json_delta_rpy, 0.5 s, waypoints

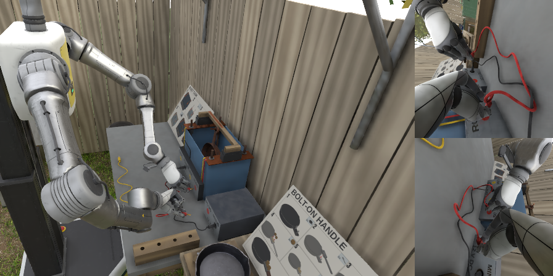R 476 -379 82, 65 -30 -70, 43 90 1, 0, tips 17 40 135, 17 62 136, 7 49 68, -11 46 60. L 545 -224 59, 71 0 -71, 0 100 0, 1, tips 16 -38 135, 21 -61 137, 7 -49 68, -12 -46 60. Base. Camera 216 -1111 918, 36 77 -52, 93 -37 9

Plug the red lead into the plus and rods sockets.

{"right": {"position": {"x": 40.4, "y": 2.8, "z": -6.8}, "rotation": {"roll": 0.2, "pitch": 0.8, "yaw": 20.4}, "thumb": {"thumb_x": 5.8, "thumb_y": 41.2, "thumb_z": -21.7}, "index": {"index_x": 9.2, "index_y": -41.1, "index_z": -24.0}, "middle": {"middle_x": -0.1, "middle_y": -0.3, "middle_z": 0.5}, "ring": {"ring_x": 0.0, "ring_y": -0.6, "ring_z": 0.1}}, "left": {"position": {"x": 0.2, "y": 0.1, "z": -0.2}, "grip": 0.00, "thumb": {"thumb_x": 10.0, "thumb_y": -23.9, "thumb_z": -8.0}, "index": {"index_x": 0.1, "index_y": 24.0, "index_z": -10.0}, "middle": {"middle_x": 0.0, "middle_y": 0.4, "middle_z": -0.6}, "ring": {"ring_x": 0.4, "ring_y": -0.8, "ring_z": -0.5}}}
